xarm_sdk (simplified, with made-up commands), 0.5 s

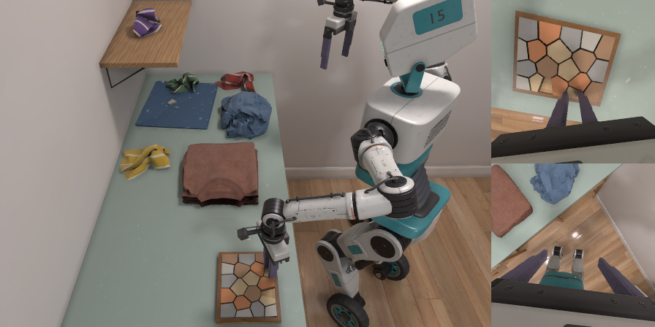R 369 -28 373, 0 0 -100, 0 -100 0, 128. L 82 644 33, 0 0 -100, 90 -43 0, 24. Base. Camera -325 1177 1060, 51 -54 -67, -72 -69 0
right.set_servo_cartesian([368.6, -28.4, 373.4, -179.9, 0.0, 0.0])
right.set_gripper_position(850)
left.set_servo_cartesian([82.2, 643.6, 33.0, 179.9, 0.2, 64.4])
left.set_gripper_position(159)
base.move(0.0, 0.0, 0.0)

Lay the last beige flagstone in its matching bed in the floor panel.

right.set_servo_cartesian([368.4, -28.0, 373.5, -179.9, 0.0, 0.0])
left.set_servo_cartesian([86.1, 635.4, 72.3, 179.9, 0.3, 61.9])
left.set_gripper_position(424)
